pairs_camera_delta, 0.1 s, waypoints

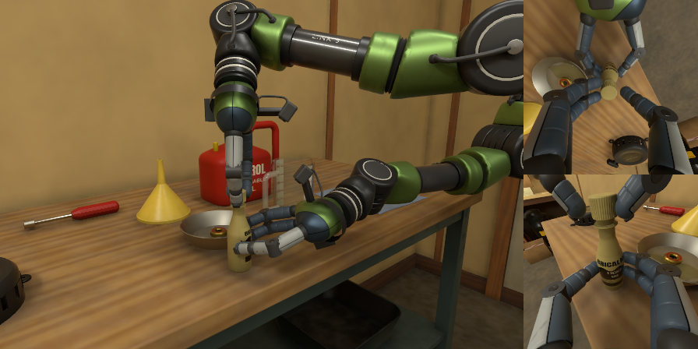R -27 100 529, -96 28 1, -6 -23 97, 28, tips 0 -23 144, 12 23 146, -12 23 146. L -35 24 508, 1 97 23, -1 23 -97, 25, tips 0 22 146, 12 -20 147, -12 -20 146. Camera 266, -1 -97 -23

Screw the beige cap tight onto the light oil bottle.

R: position x=+0 y=+0 z=+0 grip=-14 thumb thumb_x=+0 thumb_y=+23 thumb_z=-9 index index_x=+0 index_y=-18 index_z=-7 middle middle_x=+0 middle_y=-18 middle_z=-7 | L: position x=+0 y=+0 z=+0 rotation rx=+0.2 ry=+0.3 rz=-0.1 grip=-5 thumb thumb_x=+0 thumb_y=-5 thumb_z=+0 index index_x=+0 index_y=+4 index_z=+0 middle middle_x=+0 middle_y=+3 middle_z=+1
